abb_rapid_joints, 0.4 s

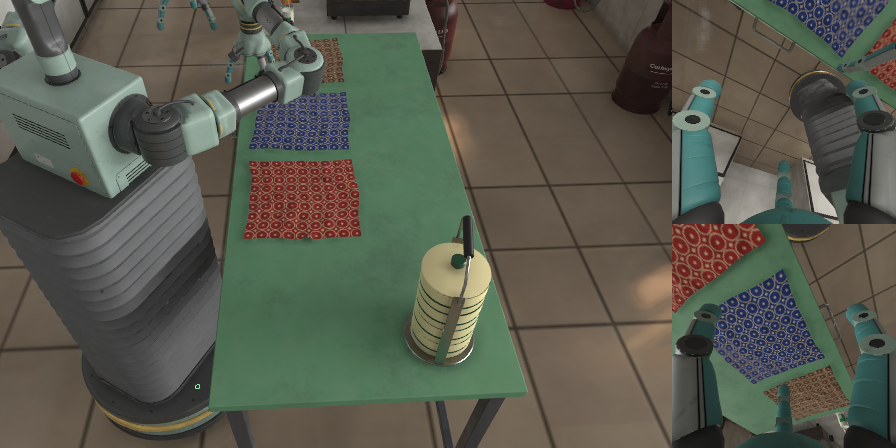R joints 89 24 -75 92 -138 131 139, 525 -105 1000, 0 0 -100, 50 87 0, 142, tips 0 -82 147, 71 41 146, -71 41 147. L joints 119 21 -97 84 -104 119 -68, 508 90 1140, 0 0 -100, 0 -100 0, 142, tips 0 82 147, 71 -41 147, -71 -41 147. Torso joints 345. Base. Camera -542 -922 1847, 60 31 -74, 47 -88 1
T_ROB_R: MoveAbsJ [89.2,24.4,-75.4,91.7,-138.2,131.1,139.1], vmax, fine, tool0;
T_ROB_R: g_MoveTo 142.1;
T_ROB_R: Set_thumb [0.0,-82.3,147.0];
T_ROB_R: Set_index [70.9,40.6,146.3];
T_ROB_R: Set_middle [-70.9,40.8,146.5];
T_ROB_L: MoveAbsJ [119.0,21.4,-97.4,84.1,-103.8,118.6,-67.7], vmax, fine, tool0;
T_ROB_L: g_MoveTo 142.1;
T_ROB_L: Set_thumb [0.0,82.0,146.6];
T_ROB_L: Set_index [71.1,-41.0,146.5];
T_ROB_L: Set_middle [-71.1,-41.0,146.5];
Set_torso [345.3];
Set_base [0.0,0.0,0.0];

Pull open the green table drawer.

T_ROB_R: MoveAbsJ [89.3,24.4,-75.4,91.8,-138.2,131.1,139.2], vmax, fine, tool0;
T_ROB_R: Set_thumb [0.0,-82.2,147.0];
T_ROB_R: Set_index [70.2,40.3,147.0];
T_ROB_R: Set_middle [-71.2,41.0,146.4];
T_ROB_L: MoveAbsJ [119.1,21.5,-97.3,84.3,-103.8,118.6,-67.6], vmax, fine, tool0;
Set_base [-22.7,32.8,-7.8];
